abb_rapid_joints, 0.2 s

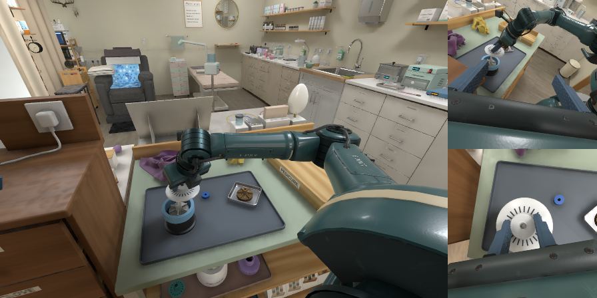R joints 73 60 -76 116 -125 78 61, 511 -262 968, 51 -4 -86, -7 -100 1, 38. L joints 58 37 -32 106 -64 75 -30, 424 52 1172, -10 -93 -35, -99 7 10, 110. Torso joints 404. Base. Camera 97 -59 1355, 64 -57 -51, -66 -75 0
T_ROB_R: MoveAbsJ [72.7,59.8,-75.5,116.0,-124.8,77.7,61.0], vmax, fine, tool0;
T_ROB_R: g_MoveTo 37.9;
T_ROB_L: MoveAbsJ [57.6,37.0,-31.9,105.8,-63.9,75.0,-29.9], vmax, fine, tool0;
T_ROB_L: g_MoveTo 110.0;
Set_torso [404.0];
Set_base [0.0,0.0,0.0];

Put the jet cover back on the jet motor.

T_ROB_R: MoveAbsJ [71.7,56.6,-76.1,113.4,-126.4,76.0,60.1], vmax, fine, tool0;
T_ROB_R: g_MoveTo 0.0;
T_ROB_L: MoveAbsJ [57.6,37.0,-31.9,105.8,-63.9,75.0,-29.8], vmax, fine, tool0;
Set_base [0.1,0.2,0.0];
